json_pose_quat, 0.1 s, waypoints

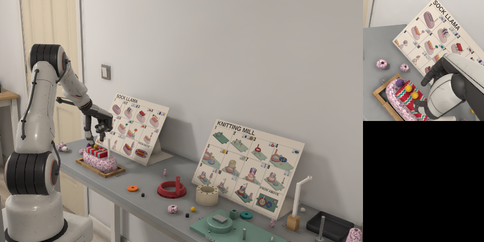R 735 263 947, 0 -6 -100, 99 -10 0, 25, tips 21 34 177, 22 99 178, 9 62 103, -14 57 91, -31 55 83. Base. Camera -669 -732 1552, 89 36 -29, 39 -92 3
{"arm": {"position": [0.735, 0.263, 0.947], "rotation": [0.020, 0.742, 0.669, -0.020], "gripper": 0.025, "thumb": [0.021, 0.034, 0.177], "index": [0.022, 0.099, 0.178], "middle": [0.009, 0.062, 0.103], "ring": [-0.014, 0.057, 0.091], "little": [-0.031, 0.055, 0.083]}, "base": [0.000, 0.000, 0.000]}

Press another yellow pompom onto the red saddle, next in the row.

{"arm": {"position": [0.748, 0.228, 0.957], "rotation": [0.040, 0.755, 0.652, -0.055], "gripper": 0.028, "thumb": [0.021, 0.032, 0.177], "index": [0.021, 0.100, 0.178], "middle": [0.009, 0.061, 0.105], "ring": [-0.014, 0.058, 0.093], "little": [-0.030, 0.055, 0.084]}}
